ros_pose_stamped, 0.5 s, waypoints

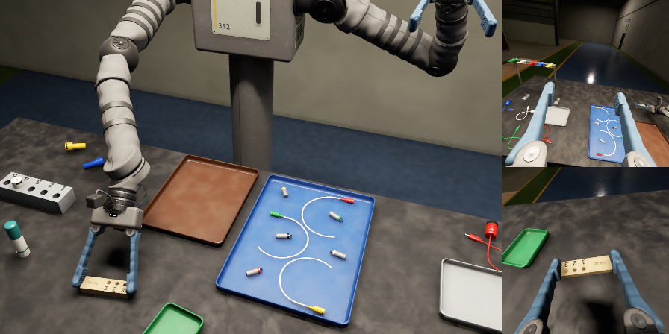R 871 -42 875, 80 13 -59, 16 -99 0, 100. L 395 532 1308, 98 2 -19, 2 -100 -4, 124. Camera 1322 423 1651, -74 -24 -63, -30 95 -1
right_pose: {position: {x: 0.8711, y: -0.0417, z: 0.8754}, orientation: {x: -0.888, y: -0.071, z: -0.454, w: 0.037}}
right_gripper: {position: 0.0998}
left_pose: {position: {x: 0.3948, y: 0.5320, z: 1.3077}, orientation: {x: -0.771, y: 0.007, z: -0.636, w: 0.021}}
left_gripper: {position: 0.1240}

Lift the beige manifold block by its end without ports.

right_pose: {position: {x: 0.8275, y: -0.0418, z: 0.8840}, orientation: {x: -0.888, y: 0.078, z: -0.452, w: -0.038}}
right_gripper: {position: 0.0940}
